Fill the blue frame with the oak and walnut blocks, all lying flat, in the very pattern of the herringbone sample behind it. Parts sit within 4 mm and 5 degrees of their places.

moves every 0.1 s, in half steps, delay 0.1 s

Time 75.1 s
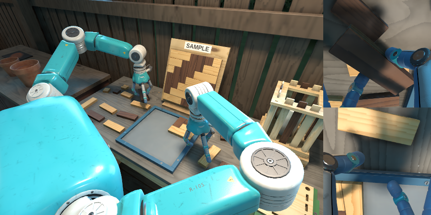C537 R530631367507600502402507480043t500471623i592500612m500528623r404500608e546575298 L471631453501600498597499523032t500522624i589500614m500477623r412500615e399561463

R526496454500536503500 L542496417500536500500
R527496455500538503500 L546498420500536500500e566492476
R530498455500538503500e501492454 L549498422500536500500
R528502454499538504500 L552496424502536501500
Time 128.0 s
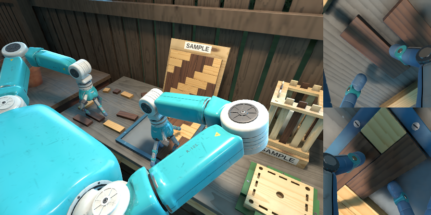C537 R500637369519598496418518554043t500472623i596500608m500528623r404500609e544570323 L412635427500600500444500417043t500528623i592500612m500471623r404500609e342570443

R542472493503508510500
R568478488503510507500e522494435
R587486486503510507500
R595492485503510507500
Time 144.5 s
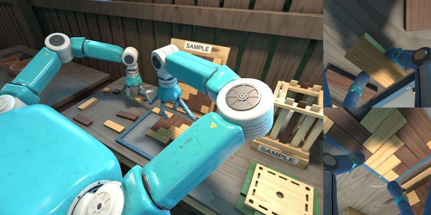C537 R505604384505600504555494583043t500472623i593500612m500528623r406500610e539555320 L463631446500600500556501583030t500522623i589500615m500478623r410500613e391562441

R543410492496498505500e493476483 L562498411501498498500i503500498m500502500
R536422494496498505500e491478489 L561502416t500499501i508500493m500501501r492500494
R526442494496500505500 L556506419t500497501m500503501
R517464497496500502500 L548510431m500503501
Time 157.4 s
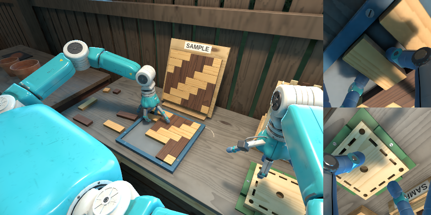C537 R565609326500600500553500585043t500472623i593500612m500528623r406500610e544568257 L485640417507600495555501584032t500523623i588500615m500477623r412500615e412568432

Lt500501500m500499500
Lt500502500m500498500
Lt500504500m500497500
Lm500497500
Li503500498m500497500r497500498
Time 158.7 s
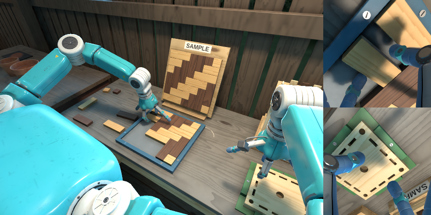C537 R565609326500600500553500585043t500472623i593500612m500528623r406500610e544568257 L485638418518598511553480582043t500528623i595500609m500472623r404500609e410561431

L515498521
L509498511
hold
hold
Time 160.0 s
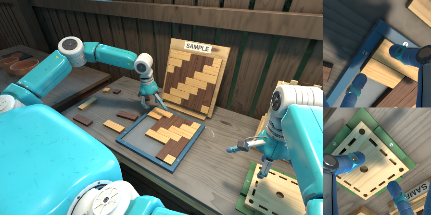C537 R565609326500600500553500585043t500472623i593500612m500528623r406500610e544568257 L483631434509599503571491570042t500528623i596500608m500472623r404500609e406565435

L470498587498530506500
L471500585499530504500
L472506581501530506500
L472514573501530506500
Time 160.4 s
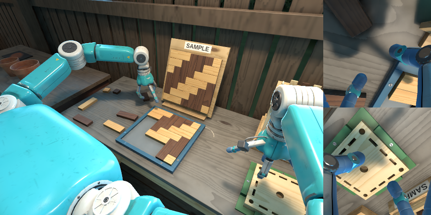C537 R565609326500600500553500585043t500472623i593500612m500528623r406500610e544568257 L475632456505600500586496550042t500528623i596500608m500472623r404500609e402572439

L479516556500530507500
L486512539501526506500
L494504518500516503500
L498498503
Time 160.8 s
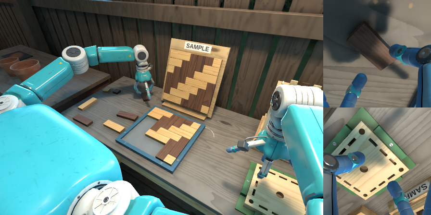C537 R565609326500600500553500585043t500472623i593500612m500528623r406500610e544568257 L471635467501600499594500533042t500528623i596500608m500472623r404500609e404576440

L498496499
hold
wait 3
L501494498
hold
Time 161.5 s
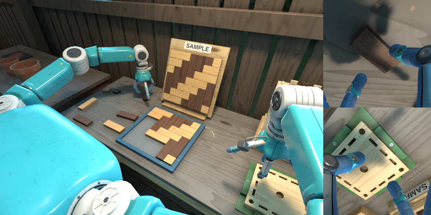C537 R565609326500600500553500585043t500472623i593500612m500528623r406500610e544568257 L471635467500600499595500531042t500528623i596500608m500472623r404500609e404576439

L500496497
hold
hold
L497520500502500501500
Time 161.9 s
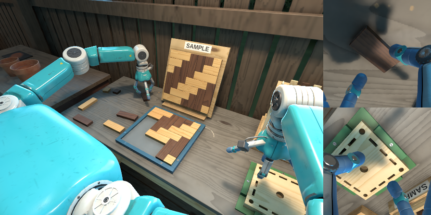C537 R565609326500600500553500585043t500472623i593500612m500528623r406500610e544568257 L471635467500600499595500531042t500528623i596500608m500472623r404500609e404576439

L496542499
L496542499t500497499i499500501m500505499r502500501
L497524500t500498500i501500500m500502500r499500500
L498510499t500497500i499500501m500504499r501500501
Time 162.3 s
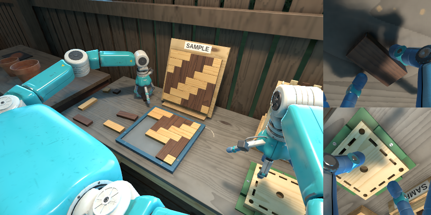C537 R565609326500600500553500585043t500472623i593500612m500528623r406500610e544568257 L471643468500600500595500531039t500527623i596500609m500474623r405500610e404579440

Lt500499500i501500500m500500501r498500499
hold
Lt500497500m500503500
Lt500496501m500505500
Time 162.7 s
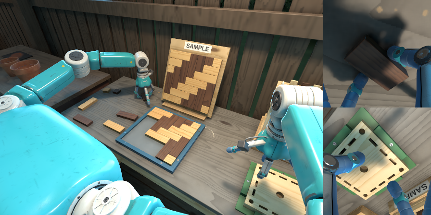C537 R565609326500600500553500585043t500472623i593500612m500528623r406500610e544568257 L471644468500600500595500531036t500525623i596500609m500475623r403500608e404580441

Lm500506500
Lt500499500m500501500
Lt500498498i499500500m500505498r502500501
Li499500501r503500503
L501494498t500495499i498500501m500507498r504500503
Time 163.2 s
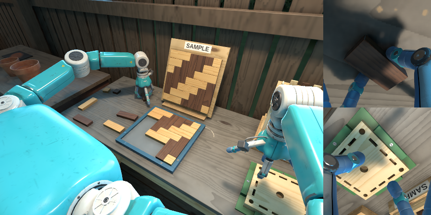C537 R565609326500600500553500585043t500472623i593500612m500528623r406500610e544568257 L471644468500600500595500531033t500523623i595500610m500477624r404500609e404580441

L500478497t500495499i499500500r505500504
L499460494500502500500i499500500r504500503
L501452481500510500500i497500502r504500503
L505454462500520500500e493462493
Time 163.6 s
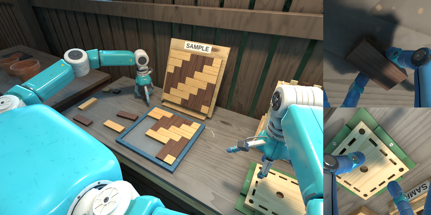C537 R565609326500600500553500585043t500472623i593500612m500528623r406500610e544568257 L471638467500600500596500530032t500523623i591500612m500478624r409500613e404577440

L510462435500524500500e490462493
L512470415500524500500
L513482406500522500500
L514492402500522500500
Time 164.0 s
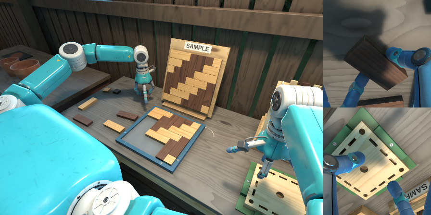C537 R565609326500600500553500585043t500472623i593500612m500528623r406500610e544568257 L473632454500600500599500514032t500523623i589500614m500478624r411500614e402571439

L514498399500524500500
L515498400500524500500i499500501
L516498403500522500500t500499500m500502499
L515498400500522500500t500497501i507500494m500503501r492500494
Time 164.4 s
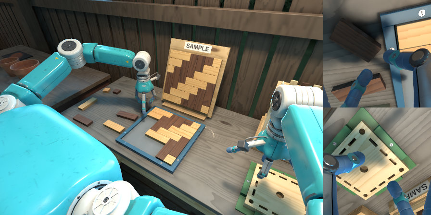C537 R565609326500600500553500585043t500472623i593500612m500528623r406500610e544568257 L476631433500600500600500497022t500519622i589500614m500483622r411500615e405567436

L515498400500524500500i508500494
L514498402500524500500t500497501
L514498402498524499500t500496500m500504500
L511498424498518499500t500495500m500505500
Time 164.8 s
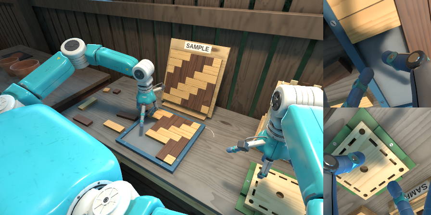C537 R565609326500600500553500585043t500472623i593500612m500528623r406500610e544568257 L480631411500600501598500479017t500516623i596500609m500485623r404500609e412565431

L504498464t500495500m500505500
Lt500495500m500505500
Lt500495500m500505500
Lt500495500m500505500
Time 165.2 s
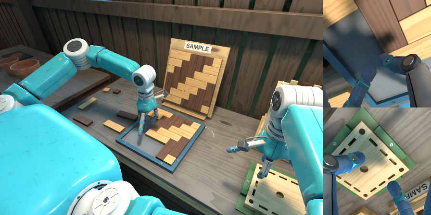C537 R565609326500600500553500585043t500472623i593500612m500528623r406500610e544568257 L482631401500600500596500471005t500510623i597500608m500491623r404500609e415565428

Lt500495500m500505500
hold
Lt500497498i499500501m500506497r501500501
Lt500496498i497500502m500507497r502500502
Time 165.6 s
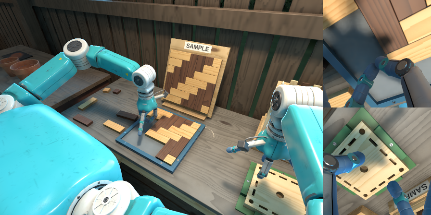C537 R565609326500600500553500585043t500472623i593500612m500528623r406500610e544568257 L482631401500600500596500471000t500505623i594500610m500495624r405500610e415565428

Li496500503r503500502
Lr503500502
L498496506500496500500t500498499i499500501m500504498
L494496525500490500500t500507500i501500499m500494499r499500499
L489496546500484500500t500516500i503500498m500481500r497500497
L486494564500482500500t500519500i503500497m500477500r496500497
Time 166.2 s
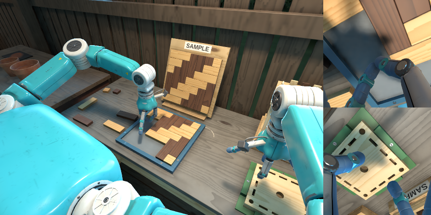C537 R565609326500600500553500585043t500472623i593500612m500528623r406500610e544568257 L481631405500600500597500476001t500508623i593500611m500494623r407500611e413565430

L485494573500484500500t500517500
L484496577500484500500
L484498577500482500500i503500497
L483500574500482500500i503500497
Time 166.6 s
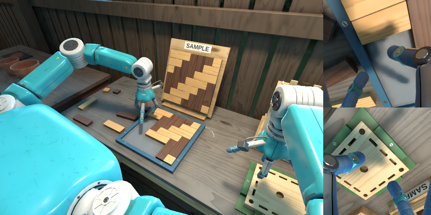C537 R565609326500600500553500585043t500472623i593500612m500528623r406500610e544568257 L478631419500600500599500487039t500527624i593500611m500474624r403500608e408566434

L486502571500482500500
L485510568500482500500i503500497
L487514559502484501500
L490512545502484501500
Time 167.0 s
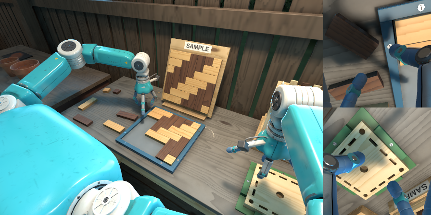C537 R565609326500600500553500585043t500472623i593500612m500528623r406500610e544568257 L475632435500600499600500501042t500528623i593500611m500472624r404500608e403569438

L493508527500486500500
L497502510501492498500
hold
hold
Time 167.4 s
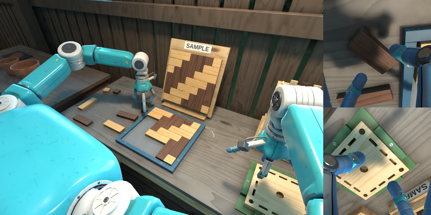C537 R565609326500600500553500585043t500472623i593500612m500528623r406500610e544568257 L473635442500600500599500511042t500528623i593500611m500472624r404500608e402571439

hold
L493506500500498500500
L487516501499496502500
L490524500
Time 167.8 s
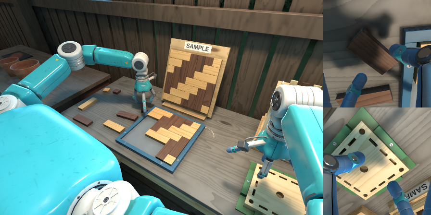C537 R565609326500600500553500585043t500472623i593500612m500528623r406500610e544568257 L473636442500600500599500512042t500528623i593500611m500472624r404500608e401571440

L496528499t500495500i503500497m500505500
L498526499t500494500m500506500
L498520499t500494500m500506500
Lt500494500m500506500
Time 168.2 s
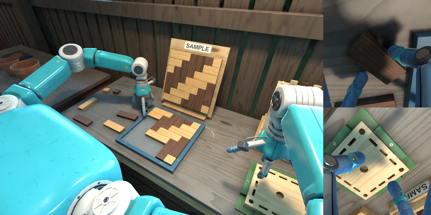C537 R565609326500600500553500585043t500472623i593500612m500528623r406500610e544568257 L472642443499600499599501513036t500525624i593500611m500475624r404500608e401574441

L500500497t500498499m500504499
Lt500495497i502500499m500508496r502500502
Lt500495497i499500501m500509496r504500504
L500494500t500493498i498500502m500509497r505500504
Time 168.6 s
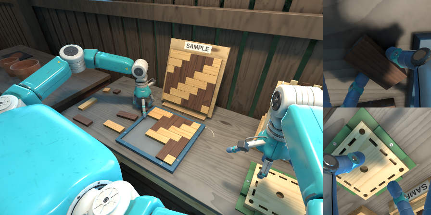C537 R565609326500600500553500585043t500472623i593500612m500528623r406500610e544568257 L472643442499600499599501513031t500523623i593500611m500478623r404500609e401575441

L500478500i497500503r505500504
L500462497i497500502r505500504
L501456481501510498500r505500504
L505456462500520500500
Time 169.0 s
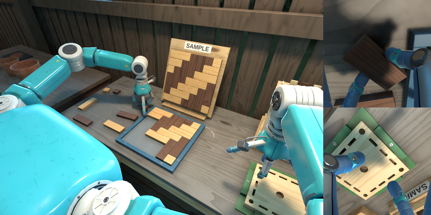C537 R565609326500600500553500585043t500472623i593500612m500528623r406500610e544568257 L472638442500600499599501512031t500522624i589500615m500477624r410500614e401573440

L510460438500522500500e514470483
L515470417500524500500i502500498r499500500
L517482408500524500500
L519492405500524500500
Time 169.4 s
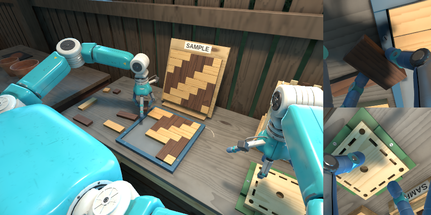C537 R565609326500600500553500585043t500472623i593500612m500528623r406500610e544568257 L475631427500600500600500494031t500522624i585500617m500477624r412500616e403567437

L519498405500522500500
L519498402500522500500
L517498404500524500500
L519498405500524500500
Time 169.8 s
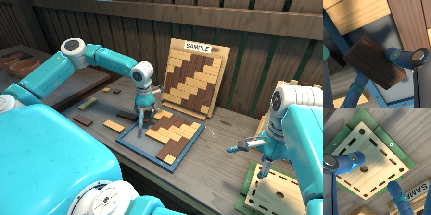C537 R565609326500600500553500585043t500472623i593500612m500528623r406500610e544568257 L480631404500600500597500474031t500522624i585500618m500477624r413500616e413565430

L519498405498524499500
L519500405498524499500
L517504408500524500500
L516508416500522500500
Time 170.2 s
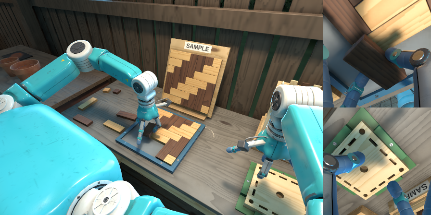C537 R565609326500600500553500585043t500472623i593500612m500528623r406500610e544568257 L484632386500600499591500459031t500522624i585500618m500477624r413500616e421565423

L514506433500522500500
L510504453498522499500
L503502475498514499500
hold
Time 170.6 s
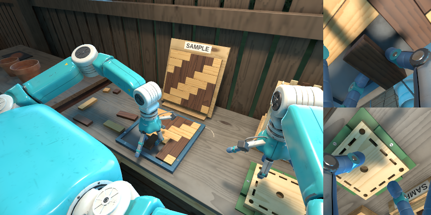C537 R565609326500600500553500585043t500472623i593500612m500528623r406500610e544568257 L486633372500600499583500445031t500522624i585500618m500477624r413500616e428567415

L498496499
hold
L500500500
L500512500
L500524503503500500500
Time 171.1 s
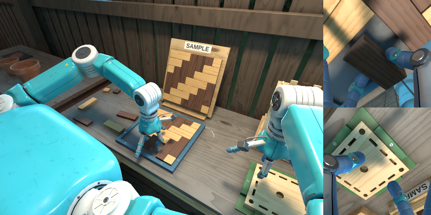C537 R565609326500600500553500585043t500472623i593500612m500528623r406500610e544568257 L486634372500600499583499444031t500522624i585500618m500477624r413500616e429567414

L502522504
L502512504
L502508501
L500508500
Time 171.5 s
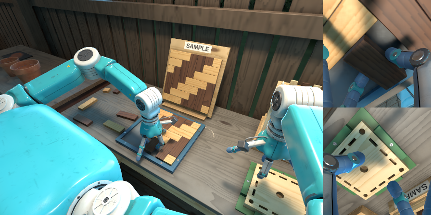C537 R565609326500600500553500585043t500472623i593500612m500528623r406500610e544568257 L487638373500600500583500444031t500522624i585500618m500477624r413500616e429569414

L498508499506500495500
L498506499510500493500t500496498i503500498m500507497r499500499
L498502499508500496500t500499499i501500499m500502499
L500500500t500501500i500500501m500499500r499500500
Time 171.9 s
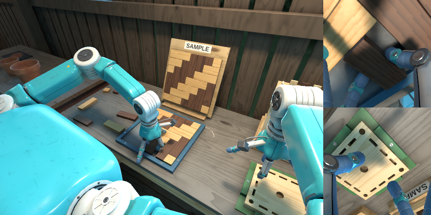C537 R565609326500600500553500585043t500472623i593500612m500528623r406500610e544568257 L487640373503600505583500444031t500522624i585500617m500477624r413500616e430569414

L500498500501500498500t500502500m500498500r499500499
Lt500503500i501500500m500497500e498494499
Lt500504500m500496500
Lt500504500i506500496m500495500r495500496
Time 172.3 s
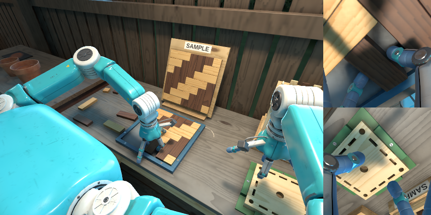C537 R565609326500600500553500585043t500472623i593500612m500528623r406500610e544568257 L487641373504600506583500444038t500526624i585500618m500474624r413500616e430568413

Li509500494m500497500r493500495
Li509500493m500499499r493500494
Lr495500496
L498496499498500499500r497500498
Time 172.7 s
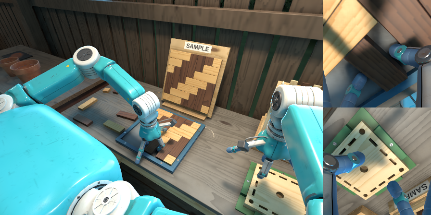C537 R565609326500600500553500585043t500472623i593500612m500528623r406500610e544568257 L487641373504600506583500444043t500528624i592500612m500472623r407500611e430568413

L497492500493500490500i503500497r497500497
L497488500487500481500i503500497
L498486499485500477500
L504488495487500481500i504500496
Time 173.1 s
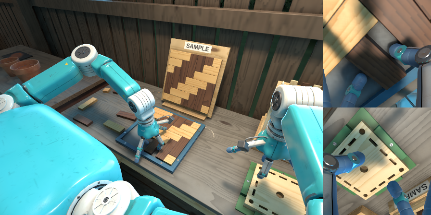C537 R565609326500600500553500585043t500472623i593500612m500528623r406500610e544568257 L487639373516599498582485445043t500528624i592500612m500472623r404500609e425567419

L515494489492500487500
L523498482
L521498485500500500500
L513496489
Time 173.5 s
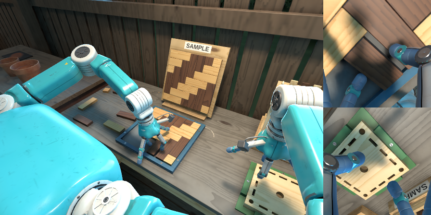C537 R565609326500600500553500585043t500472623i593500612m500528623r406500610e544568257 L491638370521598494581479445043t500528624i592500612m500472623r404500608e425568420

hold
hold
L500498500
hold
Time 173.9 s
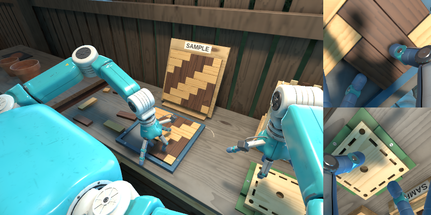C537 R565609326500600500553500585043t500472623i593500612m500528623r406500610e544568257 L492638370521598494581479445043t500528624i592500612m500472623r404500608e427569418

L498496499
L497486500501500508500
L492474504504502515500
L488472513505516514500
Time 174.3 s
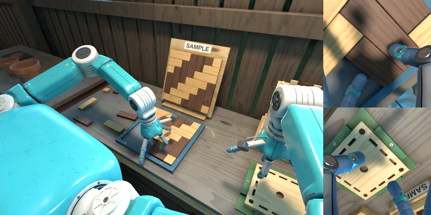C537 R565609326500600500553500585043t500472623i593500612m500528623r406500610e544568257 L491636370517598495582483445043t500528624i592500612m500472623r404500608e427568418

L478474526503530507500
L471478541502536504500
L464482550502536504500
L461488554502536504500
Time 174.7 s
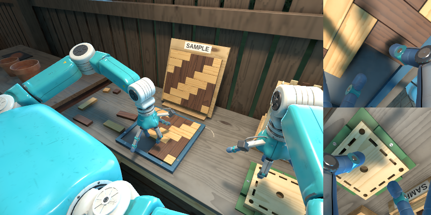C537 R565609326500600500553500585043t500472623i593500612m500528623r406500610e544568257 L486632377510599494568489428043t500528624i592500612m500472623r404500608e424567421

L460494555502536504500
L460496555503536502500
L459498554503538502500e454500536
L459498554502538504500
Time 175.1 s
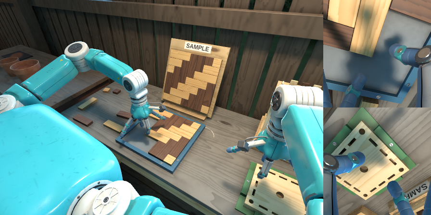C537 R565609326500600500553500585043t500472623i593500612m500528623r406500610e544568257 L477631390507600494546491412043t500528624i592500612m500472623r404500608e414568430

L460498555502536504500
L460496555503536502500
L460496555503536502500
L459496557503538502500
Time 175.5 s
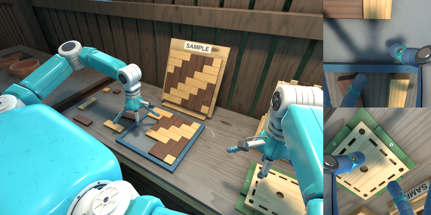C537 R565609326500600500553500585043t500472623i593500612m500528623r406500610e544568257 L469631402503600495520494402043t500528624i592500612m500472623r404500608e404569438

L460498555503538502500
L460500555504536501500
L461504554504536501500
L461510551503538502500
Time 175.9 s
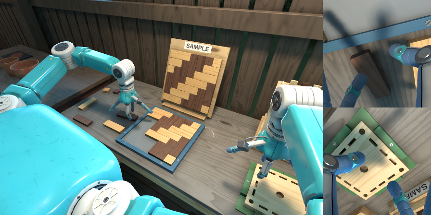C537 R565609326500600500553500585043t500472623i593500612m500528623r406500610e544568257 L459631416501600497488497401043t500528624i592500612m500472623r404500608e391572444

L466514547503536502500
L473512537504536501500
L480508525503534500500
L489502512503522500500
